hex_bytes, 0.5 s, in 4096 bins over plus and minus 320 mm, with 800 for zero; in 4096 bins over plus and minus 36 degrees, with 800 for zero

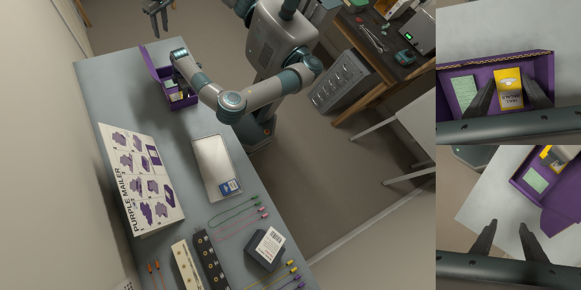R -198 748 897, 0 100 0, -58 0 -82, 50. L -87 942 674, 0 100 0, 42 0 -91, 62. Base. Camera 960, 10 92 38, 99 -11 0

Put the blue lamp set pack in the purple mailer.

8008008008008008009C37FE8665E9800800800841800800800
